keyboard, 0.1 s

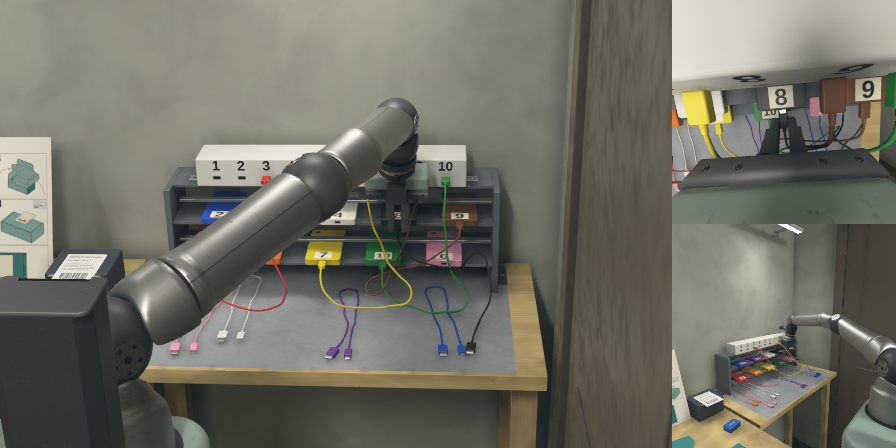R 87 824 1859, 2 97 25, 100 0 -9, 11. Camera 978, -1 40 91, 100 3 0

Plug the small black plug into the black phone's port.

> d1 w4 x11
